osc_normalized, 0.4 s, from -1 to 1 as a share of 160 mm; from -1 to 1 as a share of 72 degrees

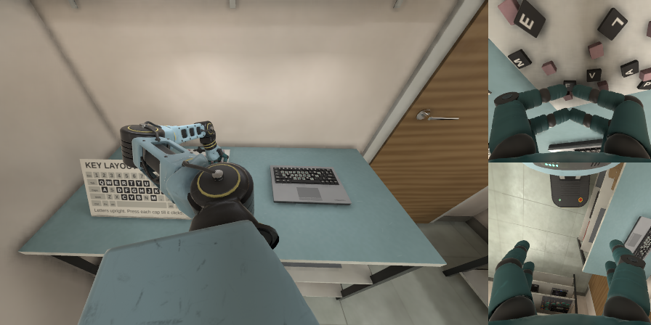R 285 -7 1236, 0 0 -100, 0 100 0, 112, tips 19 -66 131, 19 66 131, -19 66 131, -19 -66 131. L 82 665 807, 22 -16 -96, 60 80 0, 5, tips 19 11 109, 19 -11 109, -19 -6 108, -19 6 108. Base. Head 77 42. Camera 69 83 1377, 16 72 -68, 98 -22 0

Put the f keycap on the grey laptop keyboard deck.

[0.000, 0.000, 0.000, 0.000, 0.000, 0.000, -1.00, 0.000, 0.000, 0.000, 0.000, 0.000, 0.000, 0.000, 0.000, 0.000, 0.000, 0.000, 0.000, 0.118, -0.060, 0.167, 0.000, 0.002, -0.054, 1.00, 0.000, 0.008, 0.004, 0.000, -0.009, 0.006, 0.000, -0.001, 0.006, 0.000, 0.010, 0.011, 0.000, 0.000, 0.000, 0.000, 0.000]
